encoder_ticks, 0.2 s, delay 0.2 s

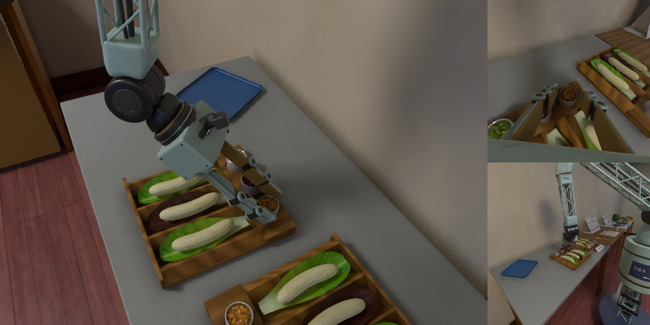R joints 58 52 136 -114 50 9, 141 -632 63, -48 -56 -68, -76 65 0, 57. Torso joints 232. Base. Camera -254 -346 689, 60 -34 -73, -46 -89 4
2712,2639,3592,752,2616,2155,57,232,0,0,2048

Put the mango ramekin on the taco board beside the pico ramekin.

2706,2576,3605,798,2597,2094,57,232,0,0,2048
